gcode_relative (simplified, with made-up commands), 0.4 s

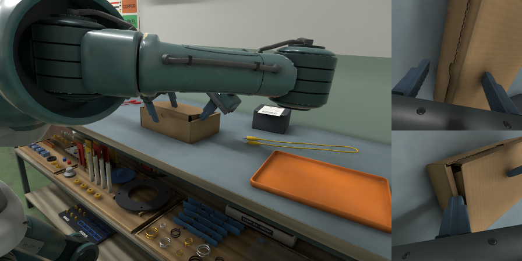R 488 -113 84, 0 59 -81, 0 81 59, 0. L 434 8 84, 38 0 -92, 92 1 38, 80. Base. Camera -111 -560 307, 73 59 -34, 64 -77 4

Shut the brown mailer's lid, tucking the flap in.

T1 G91 G1 X0.0 Y0.0 Z0.0 A0.0 B0.0 C0.0 S0.5
T2 G91 G1 X-2.9 Y-0.1 Z-13.6 A0.2 B2.9 C0.0 S80.0
